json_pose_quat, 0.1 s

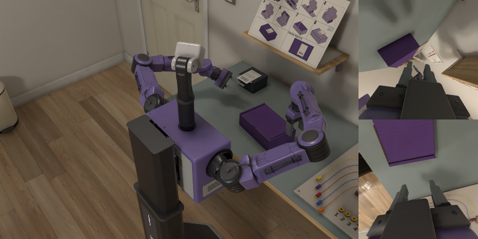R 524 -134 927, -1 0 -100, 99 -11 -1, 58. L 548 251 918, 40 -85 -35, 70 4 71, 32. Base. Camera -569 -929 2125, 40 64 -65, 82 -57 -6
{"right": {"position": [0.524, -0.134, 0.927], "rotation": [0.003, -0.745, -0.668, 0.003], "gripper": 0.058}, "left": {"position": [0.548, 0.251, 0.918], "rotation": [0.566, 0.688, 0.448, -0.078], "gripper": 0.032}, "base": [0.000, 0.000, 0.000]}

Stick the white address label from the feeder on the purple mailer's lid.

{"left": {"position": [0.564, 0.281, 0.906], "rotation": [0.544, 0.668, 0.501, 0.086]}}
